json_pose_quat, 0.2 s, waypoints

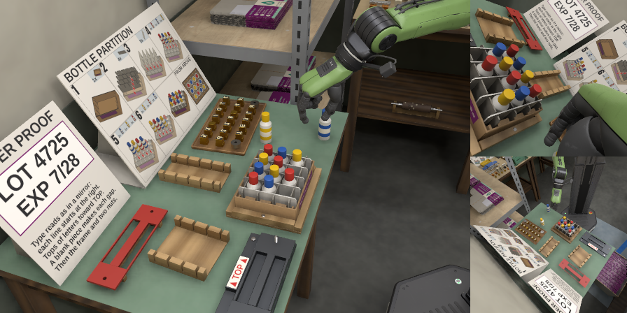R 403 -297 122, -1 -15 -99, 99 -15 1, 16, tips 15 25 124, 15 69 126, 6 44 74, -10 40 66. Base. Camera 808 456 688, -22 -75 -62, -95 31 -5
{"arm": {"position": [0.403, -0.297, 0.122], "rotation": [0.053, 0.758, 0.649, -0.051], "gripper": 0.016, "thumb": [0.015, 0.025, 0.124], "index": [0.015, 0.069, 0.126], "middle": [0.006, 0.044, 0.074], "ring": [-0.010, 0.040, 0.066]}, "base": [0.000, 0.000, 0.000]}

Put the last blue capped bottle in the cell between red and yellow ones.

{"arm": {"position": [0.366, -0.338, 0.120], "rotation": [0.045, 0.792, 0.607, -0.053], "gripper": 0.015, "index": [0.015, 0.068, 0.125], "middle": [0.006, 0.044, 0.075]}}
